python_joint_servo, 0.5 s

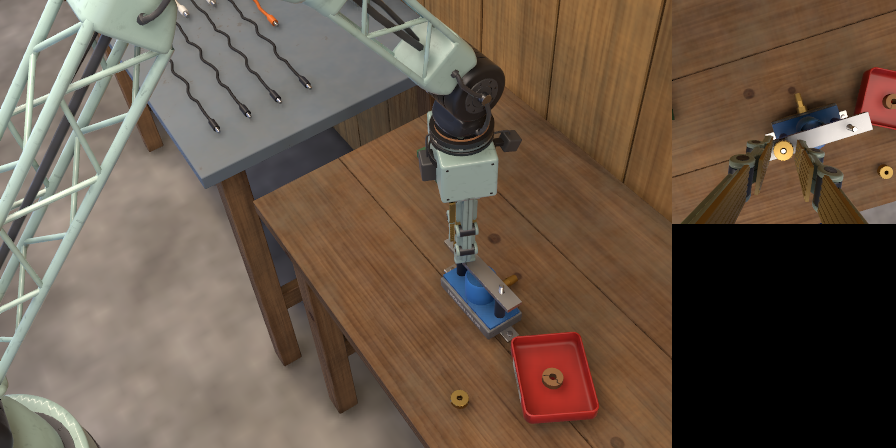R joints 0 39 105 0 36 -155, 790 1 120, 0 0 -100, -42 -91 0, 35. Torso joints 161. Camera 313 -652 1140, 24 60 -76, 86 -50 -12
arm.servo_j([-0.003, 0.687, 1.826, -0.004, 0.627, -2.699])
arm.gripper.move(0.035)
torso.move(0.161)

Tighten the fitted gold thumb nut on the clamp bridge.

arm.servo_j([-0.003, 0.687, 1.826, -0.004, 0.627, -2.693])
arm.gripper.move(0.018)
